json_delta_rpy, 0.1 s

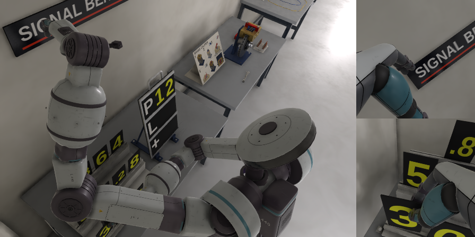R 429 457 178, -9 42 -90, 97 23 0, 0, tips 21 46 153, 30 65 155, 6 67 154. L 718 339 961, 49 0 -87, -87 0 -49, 119, tips 21 14 152, 30 -130 154, 6 -130 154. Camera -5 595 1511, 40 -50 -77, -68 -73 11

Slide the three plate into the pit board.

{"right": {"position": {"x": 4.8, "y": -1.0, "z": 2.5}}}
